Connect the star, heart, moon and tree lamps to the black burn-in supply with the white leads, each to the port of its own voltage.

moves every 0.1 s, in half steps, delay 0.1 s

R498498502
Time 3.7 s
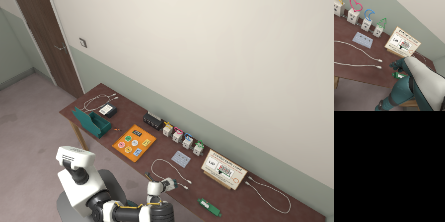C549 R517835376500600500579500561096t515488623i521606624m504606625r487607622l472604602e508728307

hold
Ri501500500r500489501l500498501
Ri502500500m501500500r500458494l502476507
Rm502500500r502436467l506446496
Rm502500500r503447447l507438468
Ri501500500r502475452l504460454
Rl502486464
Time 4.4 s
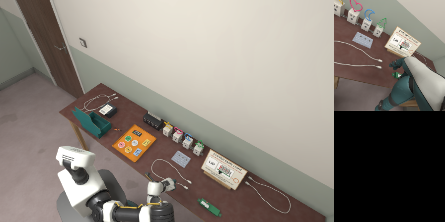C549 R517835376500600500579500561096t515488623i523606624m506606625r489544593l477552599e508728307

Rr500500493
Rr500500498l501500497
Rl501500498 B501498505
Rr500500499l501500498 B502493518
B504486534
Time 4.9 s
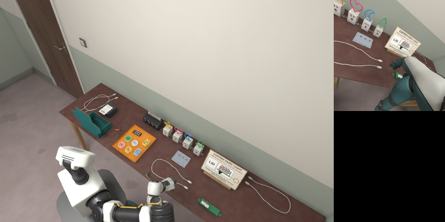C549 R517835376500600500579500561096t515488623i524605624m506606625r490540567l479538563e509728307

Rl500500498 B507481549
B509477559
B510474565
Rl500501499 B510474565
B509477560
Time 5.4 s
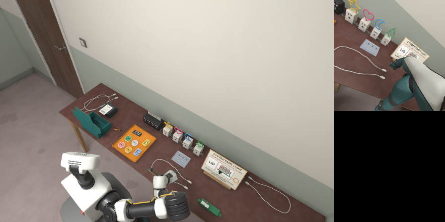C549 R521835388500600500568500573096t515488623i524605624m506606625r490540566l479538561e526728320

B507481551
B505486537
B503492520
B501496510
B499494516
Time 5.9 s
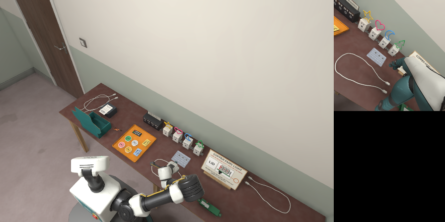C549 R523835404499600500553500585096t515488623i524605624m506606625r490540566l478539560e539727337

B499487532
B500480547
B500474559
B500472565
B500472565
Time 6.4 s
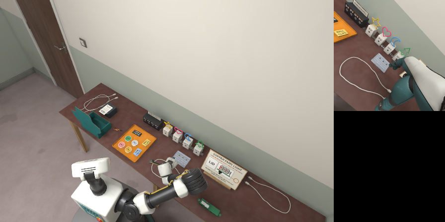C549 R520835412500600500540500591096t515488623i524605624m506606625r490540566l478539560e547728346

B501475561
B500479551
B500485537
B500492520
hold
